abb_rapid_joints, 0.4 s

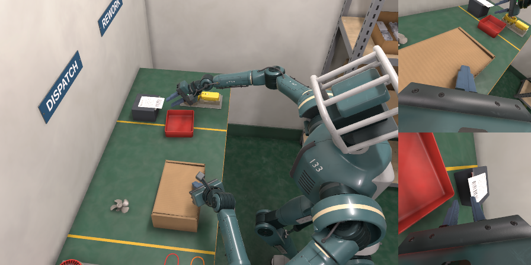R joints 65 63 -76 64 -83 23 -103, 657 -500 79, 82 9 -56, 57 1 82, 28. L joints 57 36 -72 115 -138 46 28, 482 -19 100, 50 -66 -56, -80 -60 0, 0. Torso joints 327. Base. Camera 389 685 1120, 8 -69 -72, -99 -11 0
T_ROB_R: MoveAbsJ [65.2,63.3,-75.7,63.7,-82.6,23.1,-103.5], vmax, fine, tool0;
T_ROB_R: g_MoveTo 27.9;
T_ROB_L: MoveAbsJ [56.9,36.3,-72.3,114.9,-138.1,46.0,27.9], vmax, fine, tool0;
T_ROB_L: g_MoveTo 0.0;
Set_torso [326.5];
Set_base [0.0,0.0,0.0];

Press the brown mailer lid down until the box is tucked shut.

T_ROB_R: MoveAbsJ [65.2,62.5,-75.7,62.8,-82.5,23.1,-103.8], vmax, fine, tool0;
T_ROB_L: MoveAbsJ [57.2,36.1,-72.5,114.6,-137.5,46.6,27.8], vmax, fine, tool0;
Set_base [0.0,-0.1,0.0];
